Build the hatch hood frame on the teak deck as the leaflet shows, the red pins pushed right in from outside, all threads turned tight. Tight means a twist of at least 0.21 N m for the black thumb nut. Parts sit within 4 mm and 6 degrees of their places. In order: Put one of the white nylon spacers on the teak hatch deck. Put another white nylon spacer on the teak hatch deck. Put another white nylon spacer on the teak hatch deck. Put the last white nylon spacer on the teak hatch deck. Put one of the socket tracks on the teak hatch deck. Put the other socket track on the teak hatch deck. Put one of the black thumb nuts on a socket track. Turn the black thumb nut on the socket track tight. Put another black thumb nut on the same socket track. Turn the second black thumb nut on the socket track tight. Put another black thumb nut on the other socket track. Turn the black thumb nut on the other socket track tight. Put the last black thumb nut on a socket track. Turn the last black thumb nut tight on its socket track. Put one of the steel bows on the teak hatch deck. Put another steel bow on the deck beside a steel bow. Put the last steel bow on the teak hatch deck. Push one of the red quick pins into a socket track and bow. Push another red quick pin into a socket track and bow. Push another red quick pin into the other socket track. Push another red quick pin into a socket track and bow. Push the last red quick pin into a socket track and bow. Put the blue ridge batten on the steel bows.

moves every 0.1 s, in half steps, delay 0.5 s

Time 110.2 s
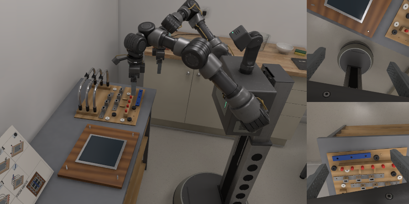C536 R522695610500600500504500400110e561619657 L491670513500600500496500600110e554616499

hold
R500496500 L500496500
R500486500e500486500 L500486500e500486500
R500472500e500472500 L500472500e500472497
R501460498e500462500 L501460498e500460500
R501452498e501456498 L503452500e507452498
R501448498e503452500 L500448500e509446495
R502452501e503454500 L500450500e504450495
R500454500e500454500 L500452500e503452497
R500456500e500456500 L500456500e498456499
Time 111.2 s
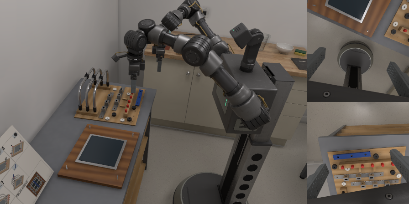C536 R521691610500600500504500400110e561616657 L491666513500600500496500600110e554612499

R500454500e500456500 L498456499e501456498
R500454500e500456500 L498454499e501454498
R500452500e500454500 L500452500e501454498
R501456498e500454500 L501454498e499458502
R501456498e500456500 L500456500e500456500
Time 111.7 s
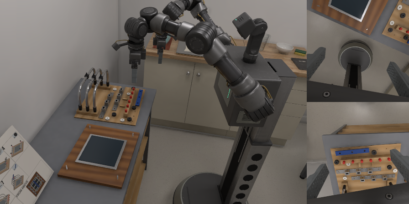C536 R522678610500600500504500400110e562603657 L491653513500600500496500600110e555599499

R500454500e500456500 L500454500e500456500
R500460500e499456502 L500460500e493464505
R500472500e497464503 L500472500e489474504
R500486500e499482502 L500486500e492486501
Le498494499
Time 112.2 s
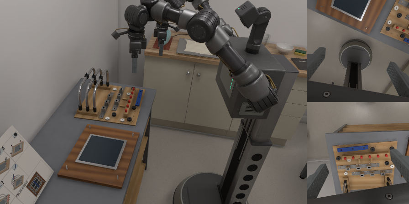C536 R522665610500600500504500400110e562591657 L491640513500600500496500600110e555587499

hold
R500498500
hold
hold
B500500503
